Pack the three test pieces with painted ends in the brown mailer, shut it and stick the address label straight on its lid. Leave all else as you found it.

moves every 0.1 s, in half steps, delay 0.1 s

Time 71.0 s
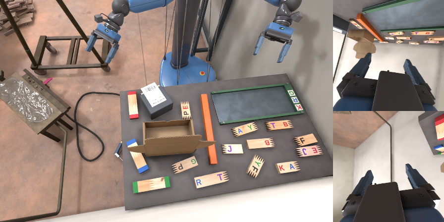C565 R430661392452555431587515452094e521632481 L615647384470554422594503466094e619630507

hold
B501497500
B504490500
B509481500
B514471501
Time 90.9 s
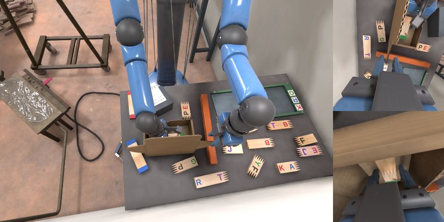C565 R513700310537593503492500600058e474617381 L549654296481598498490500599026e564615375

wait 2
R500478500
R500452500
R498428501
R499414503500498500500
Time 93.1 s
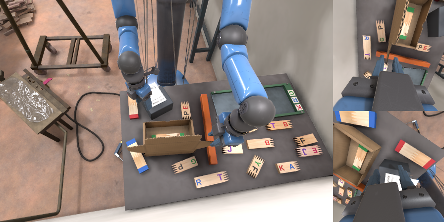C565 R483677343513597481423522560053e462645429 L549654296481598498490500599026e564615375

R464504541487468515500
R465506540487468515500
R466508537485468516500
R468508536485468516500
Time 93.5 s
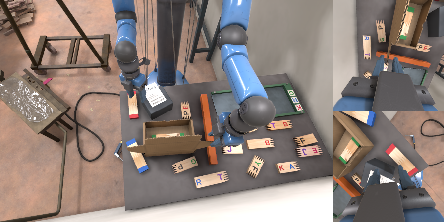C565 R475679351507596473409517537053e460647442 L549654296481598498490500599026e564615375

R472510535486468513500
R475512531486470513500
R478514528484470514500
R478516525484470514500
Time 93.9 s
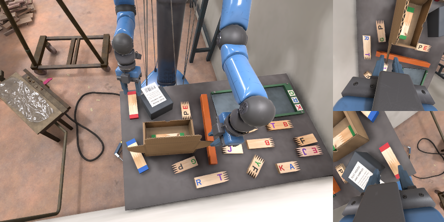C565 R469681358505593464401510512053e458647457 L549654296481598498490500599026e564615375

R483516521484470514500
R488518517483472512500
R492518510485476507500
R496516506489480505500
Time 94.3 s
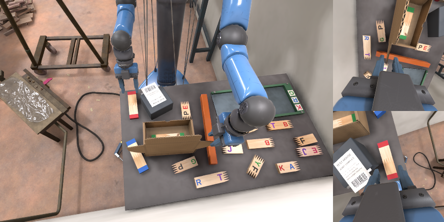C565 R466685362507589455401502490053e458645468 L549654296481598498490500599026e564615375

R499512503491486504500
R501510502495492502500
hold
hold
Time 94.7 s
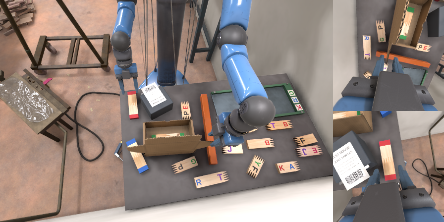C565 R466687362508587451401500483053e458644471 L549654296481598498490500599026e564615375

hold
R503514497
R503530492497498499500
R502544486
R503552483
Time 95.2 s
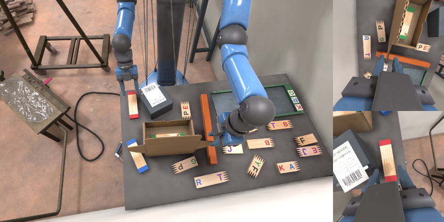C565 R466692361509586450402500482053e458644470 L549654296481598498490500599026e564615375

R503542488
R500528496
R500514500
hold
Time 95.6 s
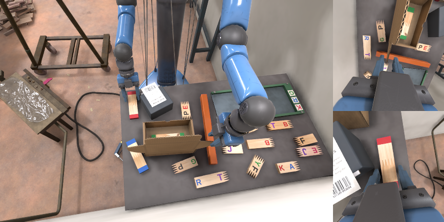C565 R467700359509586450402500482053e458645468 L549654296481598498490500599026e564615375

hold
R499500503500500500460
R500500500500500500460
R500500500500500500460
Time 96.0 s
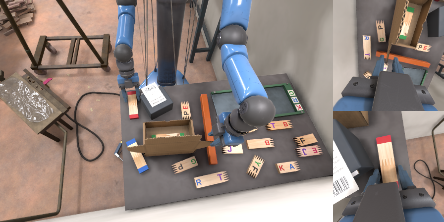C565 R467701359509586450402500482053e458645468 L549654296481598498490500599026e564615375

R500500500
R500500500500500500460
R500500500500500500490
R500500500500500500490
R500500500500500500490
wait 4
R500480500
